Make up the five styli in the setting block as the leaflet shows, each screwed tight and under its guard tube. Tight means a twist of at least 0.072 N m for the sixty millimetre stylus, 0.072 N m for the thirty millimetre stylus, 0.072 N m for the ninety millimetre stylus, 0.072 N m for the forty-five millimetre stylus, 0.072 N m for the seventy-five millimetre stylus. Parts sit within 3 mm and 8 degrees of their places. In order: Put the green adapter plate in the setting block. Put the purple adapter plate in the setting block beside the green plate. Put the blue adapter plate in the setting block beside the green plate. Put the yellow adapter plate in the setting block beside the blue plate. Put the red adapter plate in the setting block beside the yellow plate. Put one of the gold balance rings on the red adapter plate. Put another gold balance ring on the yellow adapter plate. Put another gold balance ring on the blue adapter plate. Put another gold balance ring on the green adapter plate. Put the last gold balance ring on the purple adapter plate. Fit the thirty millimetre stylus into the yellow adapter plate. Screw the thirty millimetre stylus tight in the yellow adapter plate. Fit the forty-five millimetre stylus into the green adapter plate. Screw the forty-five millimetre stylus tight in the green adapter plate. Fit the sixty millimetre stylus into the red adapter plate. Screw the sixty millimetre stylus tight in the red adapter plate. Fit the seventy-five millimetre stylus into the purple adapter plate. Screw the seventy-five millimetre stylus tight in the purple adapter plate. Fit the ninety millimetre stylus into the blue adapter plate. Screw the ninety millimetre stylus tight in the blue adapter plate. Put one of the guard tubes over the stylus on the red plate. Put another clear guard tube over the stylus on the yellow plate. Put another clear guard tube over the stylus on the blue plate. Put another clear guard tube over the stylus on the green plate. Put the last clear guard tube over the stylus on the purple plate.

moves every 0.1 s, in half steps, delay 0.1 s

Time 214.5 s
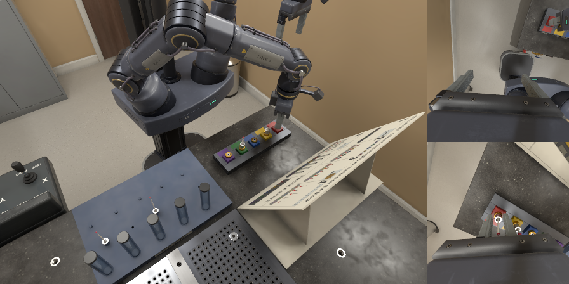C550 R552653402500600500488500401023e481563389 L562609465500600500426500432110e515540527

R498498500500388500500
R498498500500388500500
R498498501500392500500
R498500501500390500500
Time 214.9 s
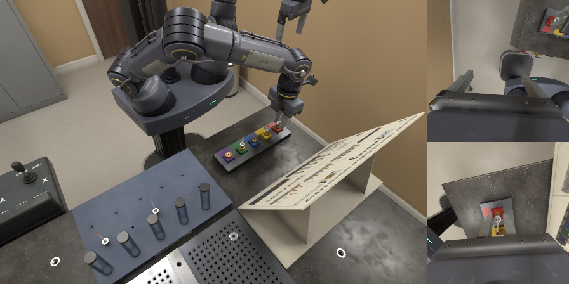C550 R552653402500600500566500425023e480567383 L562609465500600500426500432110e515540527

R498500500500392500500e500524473
R498498500500388500500
R498498500500390500500
R498498501500392500500
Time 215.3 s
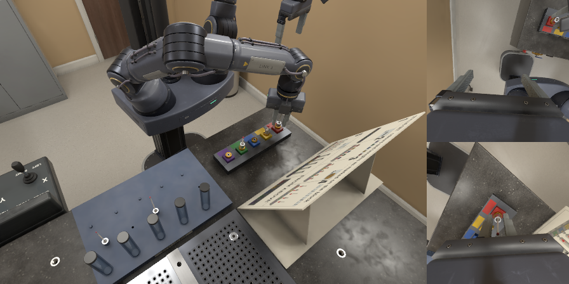C550 R552653402500600500600500499023e480572378 L562609465500600500426500432110e515539527

R496500501500392500500
R498498500500392498500e499524479
R498498500500390498500
R498500500500390500500
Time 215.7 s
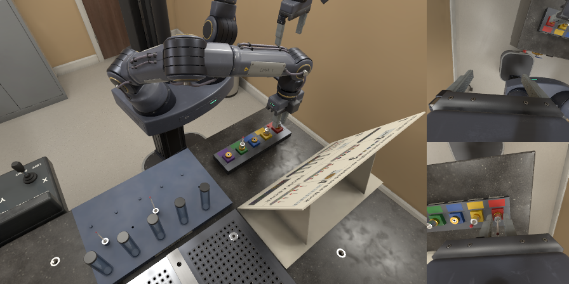C550 R552653402500600500569500573023e480577374 L562609465500600500426500432110e515540527

R498498501500400500500
R498498501500436500500
R496500501500476500500
R498498500
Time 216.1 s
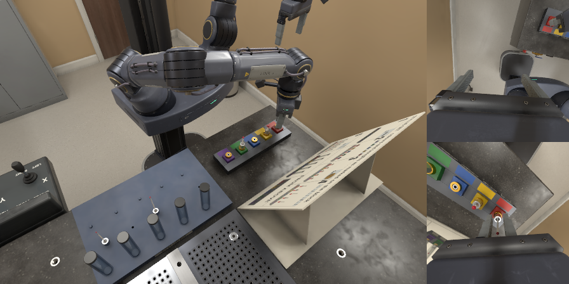C550 R552653402500600500516500599023e481579373 L562609465500600500426500432110e515540527

R498498500500500500477
hold
hold
hold
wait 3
